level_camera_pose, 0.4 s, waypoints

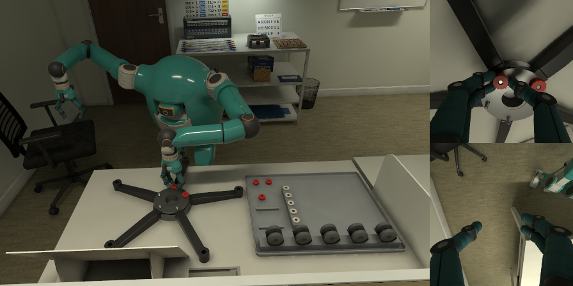R -728 680 1271, 0 100 -1, 100 0 4, 67, tips 0 -43 145, 12 41 147, -12 42 147. L -191 811 883, -1 100 0, 80 0 -60, 20, tips 0 19 145, 12 -18 146, -12 -17 146. Base. Camera 872, -2 56 83, 100 3 0
R318670568500600499600500504067t500500500i500500500m500500500 L452703471499600500580500440020t500500500i500500500m500500500 B500500500

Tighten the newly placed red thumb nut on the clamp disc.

L452704471500600499508499400002t500473487i500522491m500519492
